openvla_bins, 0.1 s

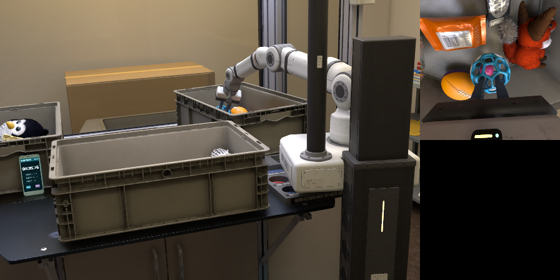R 63 -142 2329, -21 64 74, -98 -16 -14, 23. Base. Camera 626, -5 -96 -28

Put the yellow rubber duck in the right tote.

129 122 123 128 128 128 52 128 128 128
